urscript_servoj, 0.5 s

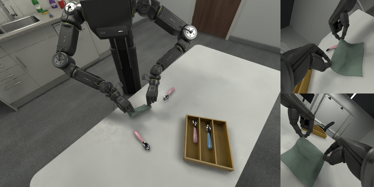R joints 57 17 -93 80 10 -19 67, 540 107 76, 18 39 -90, 68 61 40, 0, tips 12 35 103, 14 47 105, 6 38 53, -8 36 47, -18 35 43. L joints 29 59 -67 112 -9 -37 74, 496 209 72, 34 -7 -94, -90 26 -35, 0, tips 13 -35 103, 14 -47 104, 6 -38 53, -8 -36 47, -18 -35 43. Torso joints 753. Camera 951 217 714, -64 -8 -76, 0 100 -10
servoj([0.9902, 0.3022, -1.6204, 1.3880, 0.1678, -0.3385, 1.1740]) # right
rq_move(255) # right
set_thumb([0.012, 0.035, 0.103]) # right
set_index([0.014, 0.047, 0.105]) # right
set_middle([0.006, 0.038, 0.053]) # right
set_ring([-0.008, 0.036, 0.047]) # right
set_little([-0.018, 0.035, 0.043]) # right
servoj([0.5049, 1.0369, -1.1735, 1.9540, -0.1516, -0.6486, 1.2939]) # left
rq_move(255) # left
set_thumb([0.013, -0.035, 0.103]) # left
set_index([0.014, -0.047, 0.104]) # left
set_middle([0.006, -0.038, 0.053]) # left
set_ring([-0.008, -0.036, 0.047]) # left
set_little([-0.018, -0.035, 0.043]) # left
set_torso([0.753])

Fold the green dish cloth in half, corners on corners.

servoj([0.7419, 0.3103, -1.4150, 1.3507, -0.1299, -0.2562, 1.1575]) # right
set_thumb([0.015, 0.049, 0.097]) # right
set_index([0.017, 0.030, 0.097]) # right
set_ring([-0.009, 0.036, 0.047]) # right
servoj([0.3680, 0.9788, -1.1560, 1.9297, -0.4209, -0.6751, 1.4200]) # left
set_thumb([0.015, -0.048, 0.097]) # left
set_index([0.016, -0.032, 0.097]) # left
set_ring([-0.009, -0.035, 0.047]) # left
